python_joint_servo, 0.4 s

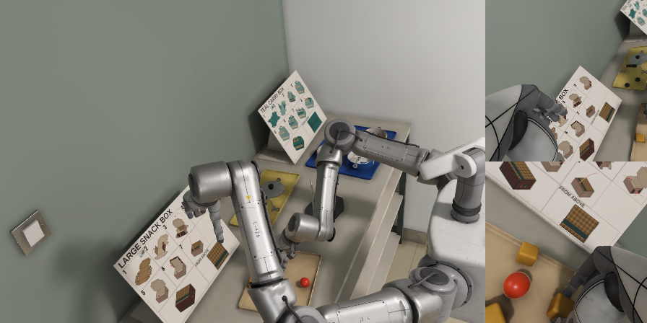R joints 103 27 -102 113 57 -73 118, 594 97 824, 0 0 -100, 100 0 0, 14, tips 15 28 134, 17 69 135, 7 47 78, -10 44 69. L joints 95 76 -37 90 102 -99 15, 603 351 1251, 0 -1 -100, -87 50 0, 104, tips 9 10 133, 25 -112 135, 6 -113 135, -11 -113 131. Torso joints 559. Base. Camera 36 987 1995, 47 -68 -56, -87 -47 -15
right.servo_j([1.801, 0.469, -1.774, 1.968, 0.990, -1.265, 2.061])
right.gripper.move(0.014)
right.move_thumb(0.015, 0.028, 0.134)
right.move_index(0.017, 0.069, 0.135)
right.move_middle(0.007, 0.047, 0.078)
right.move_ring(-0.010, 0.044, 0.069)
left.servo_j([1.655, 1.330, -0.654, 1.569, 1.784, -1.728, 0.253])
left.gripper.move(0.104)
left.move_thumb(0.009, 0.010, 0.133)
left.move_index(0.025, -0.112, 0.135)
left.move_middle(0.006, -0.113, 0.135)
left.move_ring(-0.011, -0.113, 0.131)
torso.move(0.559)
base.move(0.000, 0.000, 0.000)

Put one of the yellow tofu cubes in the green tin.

right.servo_j([1.842, 0.510, -1.736, 1.985, 1.052, -1.282, 2.022])
right.gripper.move(0.000)
right.move_thumb(0.016, 0.035, 0.133)
right.move_index(0.017, 0.064, 0.135)
right.move_middle(0.007, 0.047, 0.075)
right.move_ring(-0.010, 0.044, 0.066)
left.servo_j([1.656, 1.331, -0.654, 1.570, 1.784, -1.729, 0.254])
